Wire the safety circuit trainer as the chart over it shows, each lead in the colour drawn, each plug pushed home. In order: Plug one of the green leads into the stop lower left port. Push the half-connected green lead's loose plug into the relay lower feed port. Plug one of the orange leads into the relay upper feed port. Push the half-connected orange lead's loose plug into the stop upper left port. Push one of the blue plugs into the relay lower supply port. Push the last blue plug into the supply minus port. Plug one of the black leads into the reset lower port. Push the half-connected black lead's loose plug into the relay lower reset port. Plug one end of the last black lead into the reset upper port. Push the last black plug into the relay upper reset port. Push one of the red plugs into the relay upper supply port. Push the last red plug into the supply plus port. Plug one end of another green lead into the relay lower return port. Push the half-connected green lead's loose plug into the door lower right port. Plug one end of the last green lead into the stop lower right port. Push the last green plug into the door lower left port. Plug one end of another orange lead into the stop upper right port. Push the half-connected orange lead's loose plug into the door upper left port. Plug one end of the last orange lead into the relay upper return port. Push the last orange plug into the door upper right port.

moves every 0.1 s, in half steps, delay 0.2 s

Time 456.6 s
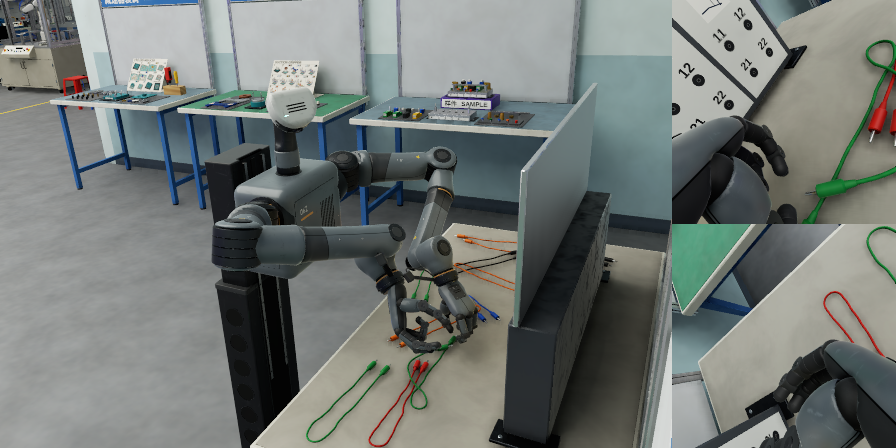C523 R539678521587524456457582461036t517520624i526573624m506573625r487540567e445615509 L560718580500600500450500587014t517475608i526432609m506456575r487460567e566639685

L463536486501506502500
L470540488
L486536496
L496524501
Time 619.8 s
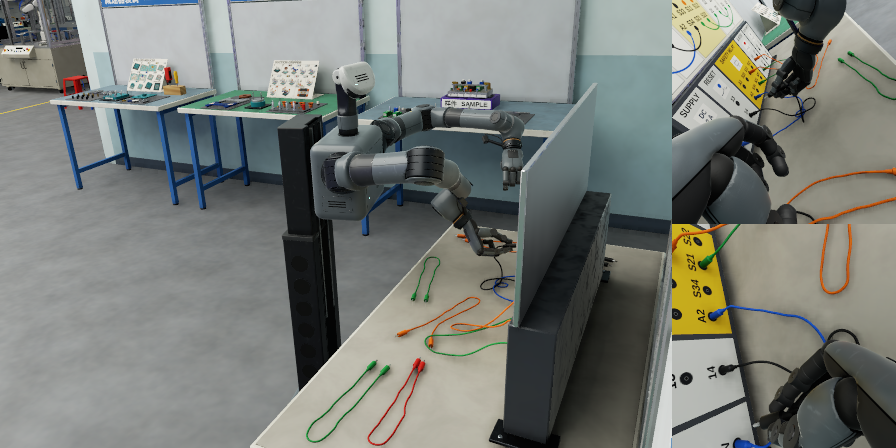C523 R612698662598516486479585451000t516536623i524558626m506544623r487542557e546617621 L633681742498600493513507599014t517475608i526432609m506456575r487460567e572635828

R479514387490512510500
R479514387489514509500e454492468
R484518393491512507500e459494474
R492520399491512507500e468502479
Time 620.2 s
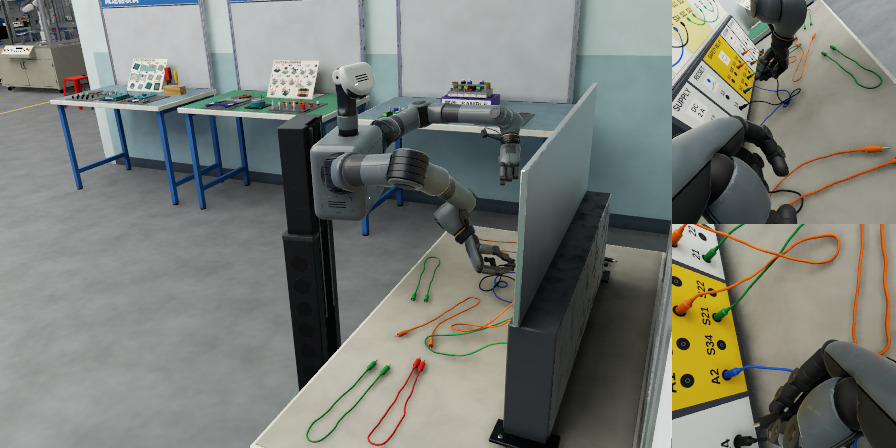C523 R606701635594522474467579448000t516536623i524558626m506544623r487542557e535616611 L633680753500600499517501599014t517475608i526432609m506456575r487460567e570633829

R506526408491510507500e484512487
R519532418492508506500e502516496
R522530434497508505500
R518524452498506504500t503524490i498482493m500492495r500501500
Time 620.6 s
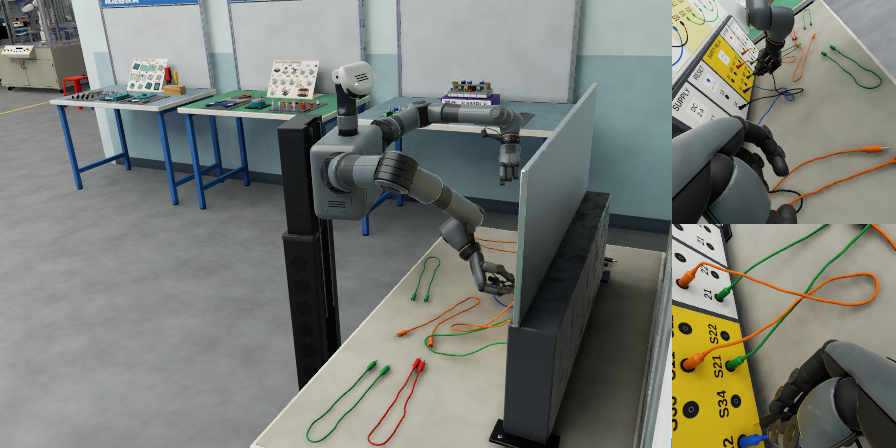C523 R605706613590525465459573446000t516536623i524558626m506544623r487542557e528617606 L633680753500600500517500599014t517475608i526432609m506456575r487460567e570633829

R512512473t503523491m500493496
R504504492498500501500
hold
hold
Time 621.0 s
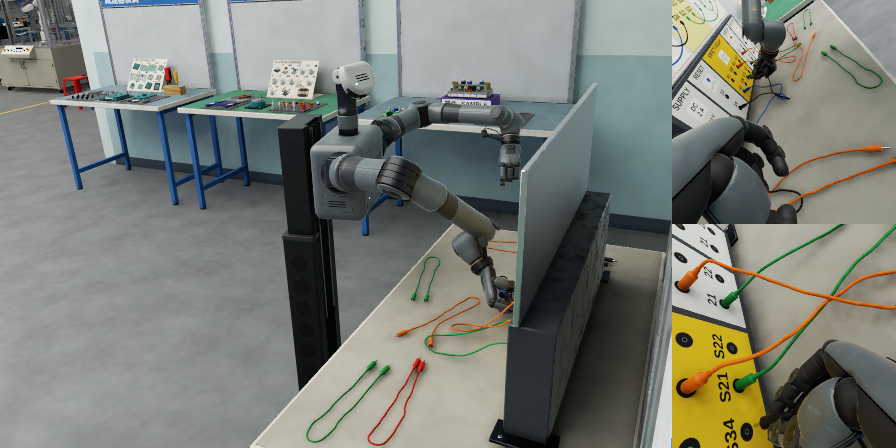C523 R608711602588526461455571446000t516536623i524558626m506544623r486543557e529620606 L633680753500600500517500599014t517475608i526432609m506456575r487460567e570633829

hold
R512508496501498502500 L500500500
R524512491502496503500
R528510488
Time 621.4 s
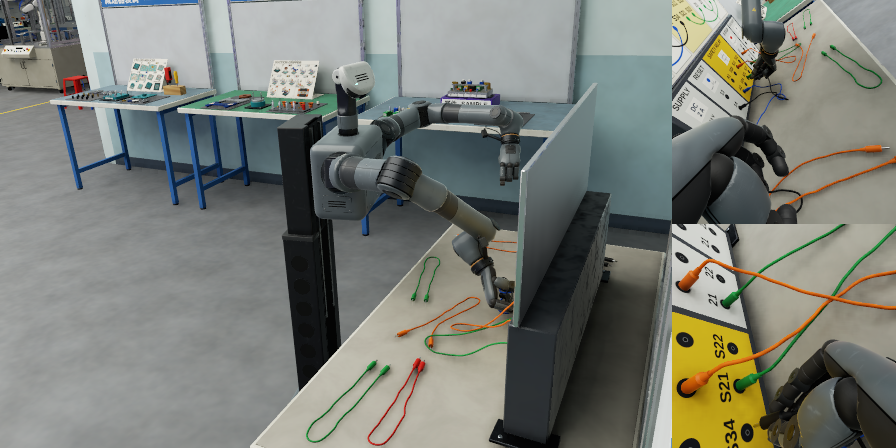C523 R608711602588527461454570446000t516536623i524558626m506544623r486543557e530620606 L633680753500600500517500599014t517475608i526432609m506456575r487460567e570633829

R526504487
R524500486
R524498486
R526498484t504526489i498481492m500491494
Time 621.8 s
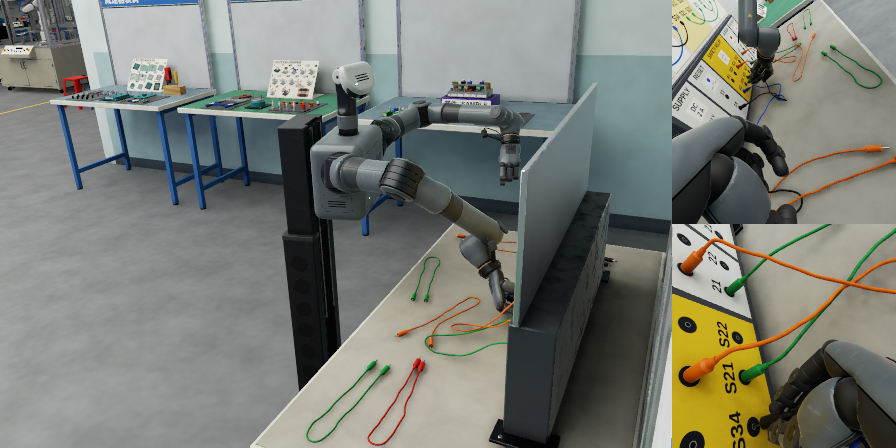C523 R614713599588528463454570446000t516536623i524558626m506544623r486543557e532622607 L633680753500600500517500599014t517475608i526432609m506456575r487460567e570633829

R526500484t505529488i498479492m500490494
R524500486t506531486i498478491m500489493
R518500488t506531485
hold
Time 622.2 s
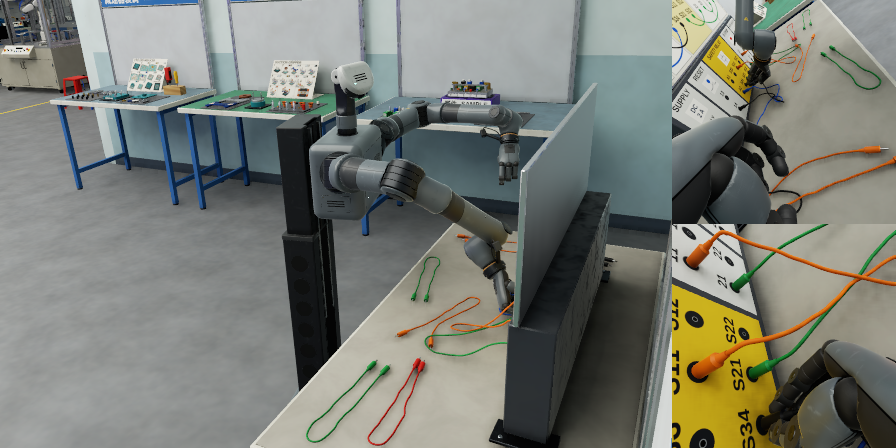C523 R616713598588529463454570446000t515537623i524558626m506544622r486543557e533623608 L632680753500600500517500599014t517475608i526432609m506456575r487460567e570633829

hold
R513500490t505527488i498481492m500493495
R509500493t503511496i500495497m500508501r500498504
R505500496t502491500i501509499m500519502r500497507
R497500500t501483501i501514499m500524503r500499506
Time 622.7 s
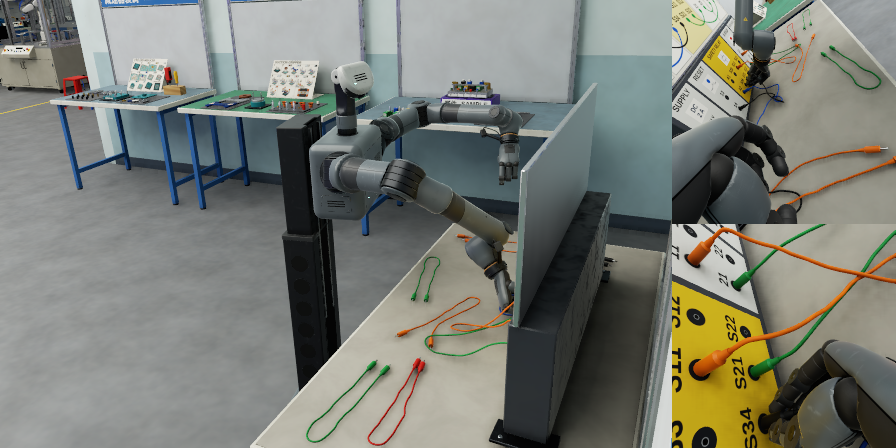C523 R617713598588529463454570446000t515537623i524558626m506544622r486543557e533623608 L632680753500600500517500599014t517475608i526432609m506456575r487460567e570633829

R487500506t502480501i501513499m500521501r500500507
R474500513t500488500i501509499m500514500r500500507e493490498
R458498521t500496500i500503500m500507500r500500506e490486497 L497498500
R441492529t500501500r500500504
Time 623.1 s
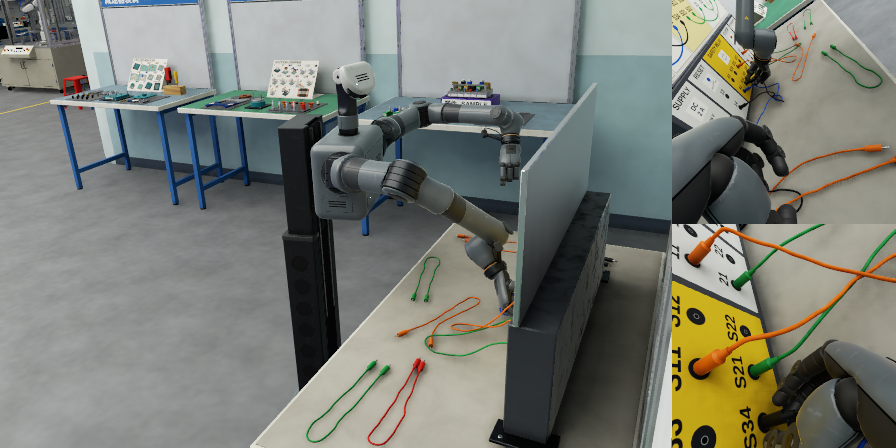C523 R616713598588528463454570445028t517524624i526570625m506567625r487541564e532622607 L633680753499600500517500599014t517475608i526432609m506456575r487460567e570633829

R435470531
R436444525503502498500r500500498
R438420516508504494500r500500497 L498500501
R441402503511506491500
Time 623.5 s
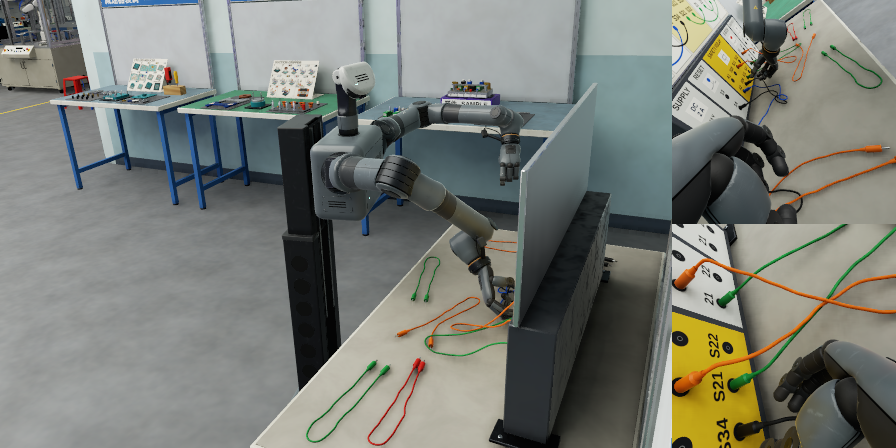C523 R607712603588528463454570445037t517520623i526573625m506573624r487540570e527618606 L633680753500600500517500599014t517475608i526432609m506456575r487460567e570633829

R445394492513506490500
R447396488514506489500
R458414490511506488500
R471438492507504492500
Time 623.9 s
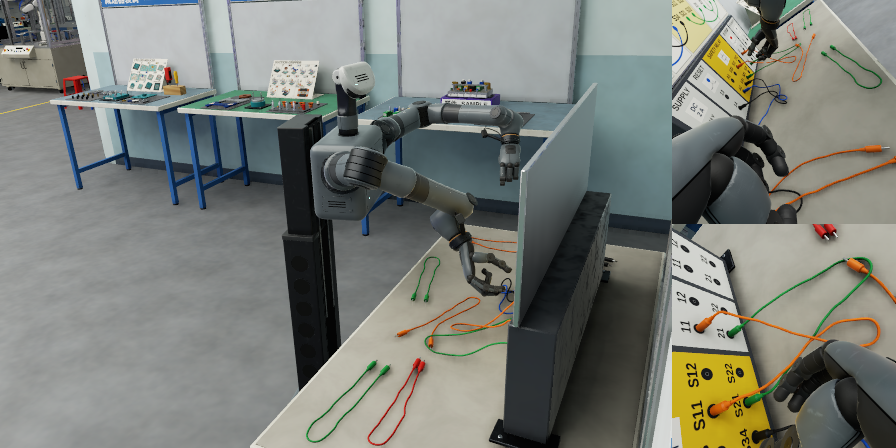C523 R593691605588527462456577453036t517521623i526573625m506574625r487540567e505610600 L633680753499600500517500599014t517475608i526432609m506456575r487460567e570633829

R486466496 L503500500
R496488498502500499500
hold
hold
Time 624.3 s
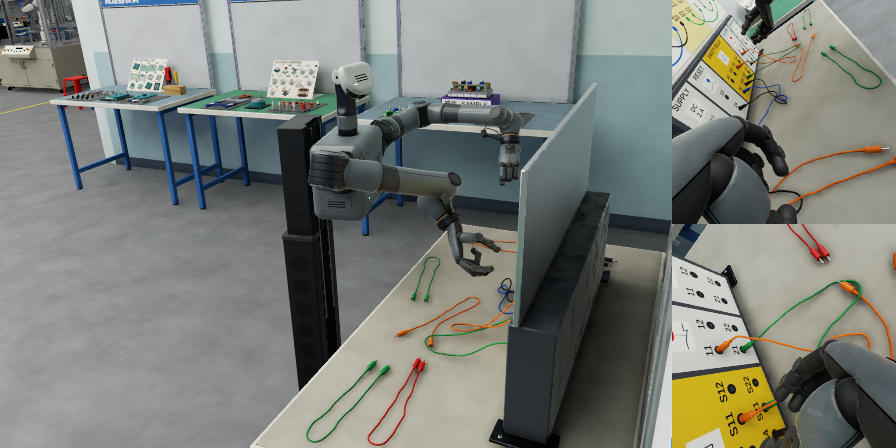C523 R586678604589524461460582459036t517521623i526573625m506574625r487540567e487610600 L633680753500600500517500599014t517475608i526432609m506456575r487460567e570633829

R500500500 B500500499
B500500491
B500500477
R499500498 L500500497 B500500459
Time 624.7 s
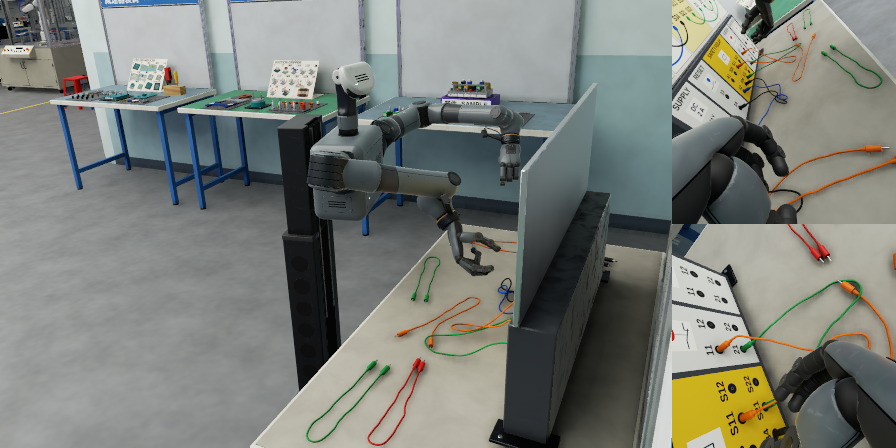C523 R586678604589524461460582459036t517521623i526573625m506574625r487540567e486611600 L633680753500600500517500599014t517475608i526432609m506456575r487460567e570633829

R496502495 B500500444
L498498494 B500500434
R496500495 B500500430
L499500498500502500500 B500500429
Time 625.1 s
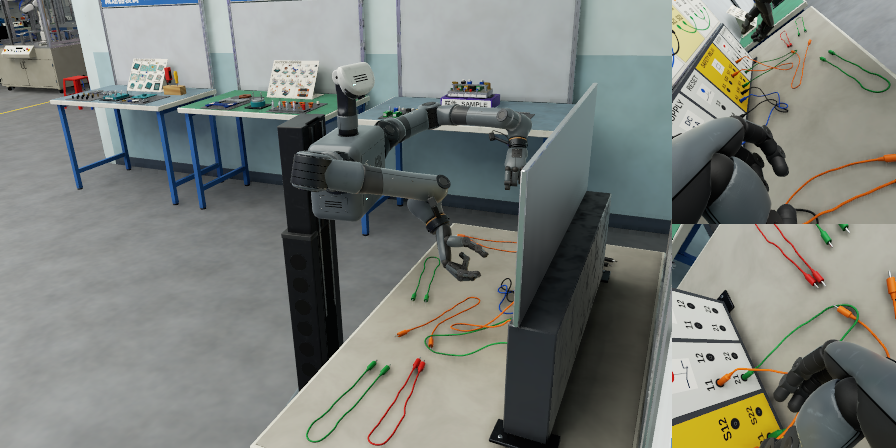C523 R573678595584524452456582463036t517521623i526573625m506574625r487540567e473611600 L635680738499600499527501596014t517475608i526432609m506456575r487460567e581633820

R500498503500502500500 B500500433
B500500440
B500500451
L500500503 B500500466
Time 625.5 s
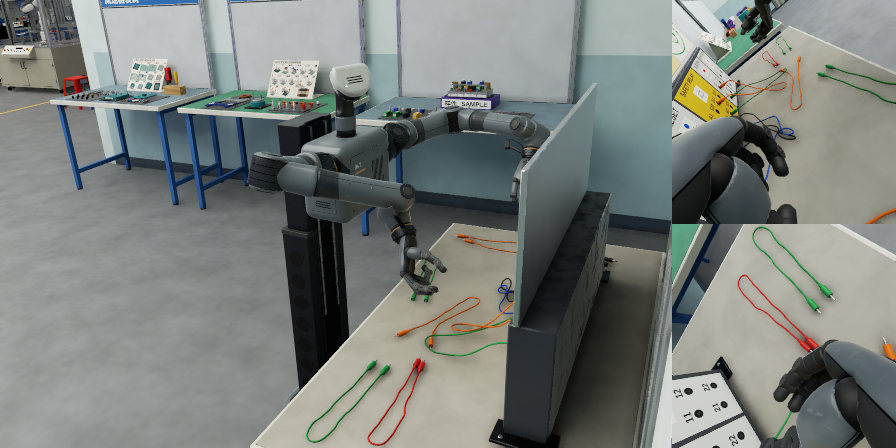C523 R543678580573524436449582474036t517521623i526573625m506574625r487540567e447611606 L634680707499600500547500588014t517475608i526432609m506456575r487460567e598633799

R501500502 B500500483
R504498502 L502500506
R505498503
R504500502500498500500
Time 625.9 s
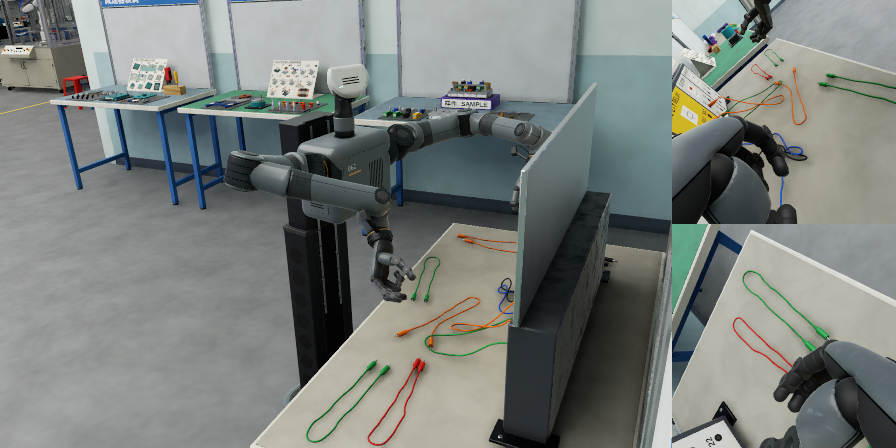C523 R527678574565524428447582480036t517521623i526573625m506574625r487540567e435611611 L631680691500600500557500582014t517475608i526432609m506456575r487460567e605633786

hold
R496500498500500500500
R497500500
hold
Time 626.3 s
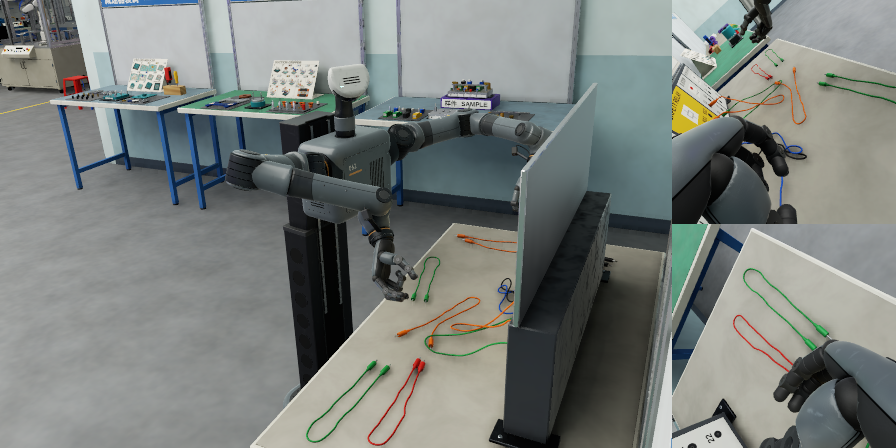C523 R528678575566524429447582479036t517521623i526573625m506574625r487540567e435611611 L632680692499600500556501583014t517475608i526432609m506456575r487460567e605633787

hold
hold
R502500503 L500500503
R517500515500496500500 L507502522500494500500
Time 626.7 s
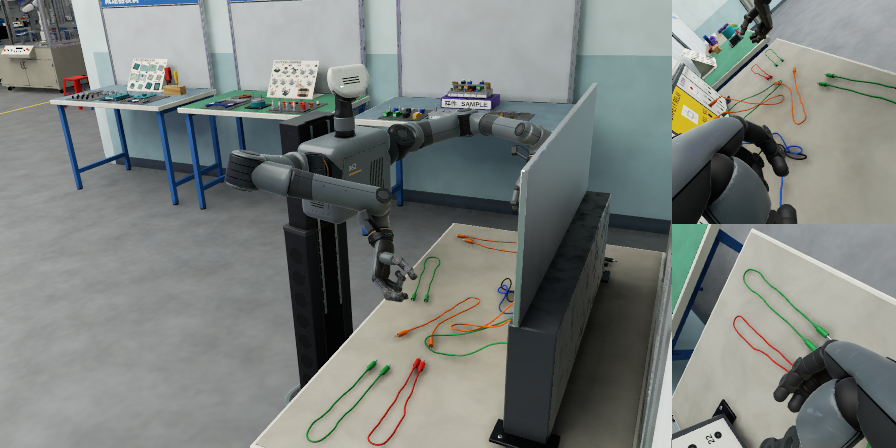C523 R528678575565524428447582479036t517521623i526573625m506574625r487540567e435611611 L632680692499600500556500583014t517475608i526432609m506456575r487460567e605633787

R536500530500492500500 L519508543500488500500
R563500550500488500500 L536516571500480500500
R581498563500486500500 L550524588500474500500
R579500560500486500500e586478480 L563534583500468500500
